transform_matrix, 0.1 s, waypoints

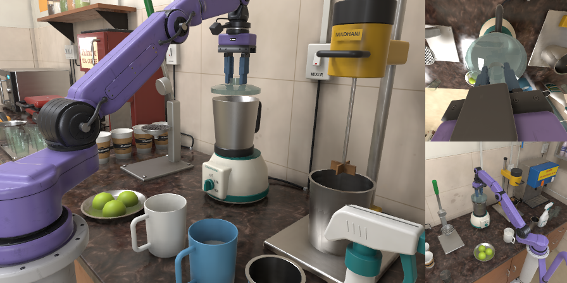R 528 -306 1169, 0 0 -100, -50 -87 0, 35. Camera -382 -278 1236, 96 4 -27, 4 -100 1
matrix: 0.867 -0.499 0.004 0.528 -0.499 -0.867 0.001 -0.306 0.003 -0.003 -1.000 1.169; gripper: 0.035

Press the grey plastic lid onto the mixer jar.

matrix: 0.865 -0.501 0.009 0.528 -0.501 -0.865 -0.001 -0.306 0.009 -0.004 -1.000 1.163; gripper: 0.025
